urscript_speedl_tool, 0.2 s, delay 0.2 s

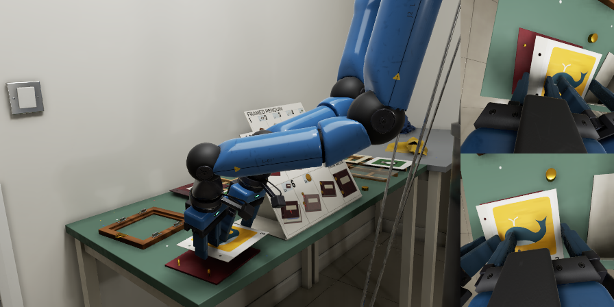R -8 376 863, -34 93 15, 58 8 81, 94. L -71 375 774, -7 94 34, 56 -24 79, 34. Base. Camera 433, -1 21 98, 100 5 0

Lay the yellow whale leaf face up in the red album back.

speedl(in_tool([0.009, -0.036, 0.022, 0.00, 0.00, 0.00]), a=5) # right
rq_move(0) # right
speedl(in_tool([0.014, -0.042, 0.015, 0.00, 0.00, 0.00]), a=5) # left
rq_move(166) # left
set_base([0.000, 0.000, 0.00])
